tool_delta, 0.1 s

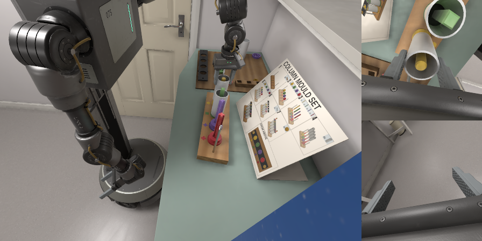R -374 900 347, -81 37 -46, -32 39 87, 110. L 198 456 651, 0 100 1, -100 0 -6, 55. Base. Camera 1487, 2 74 67, 100 -2 0

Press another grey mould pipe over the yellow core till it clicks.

R500500500 L500500501500500500491 B500500500
